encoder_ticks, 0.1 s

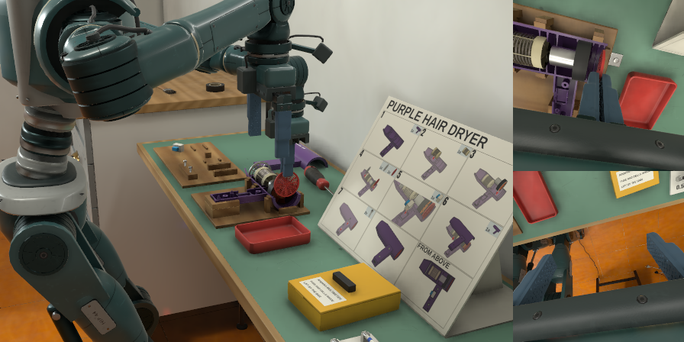R joints 90 96 -74 130 -80 102 -146, 287 -390 256, 0 0 -100, 0 -100 0, 110. L joints 72 -8 -84 68 70 -92 77, 435 -118 94, 0 0 -100, 3 -100 0, 2. Torso joints 425. Base. Camera -47 -1270 543, 32 88 -34, 94 -34 0
3077,3146,1201,3524,1141,3209,391,110,2869,1957,1097,2825,2849,1004,2919,2,425,0,0,2048

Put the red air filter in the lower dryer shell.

3077,3146,1201,3524,1141,3209,391,110,2867,1958,1096,2825,2848,1006,2918,0,425,0,0,2048
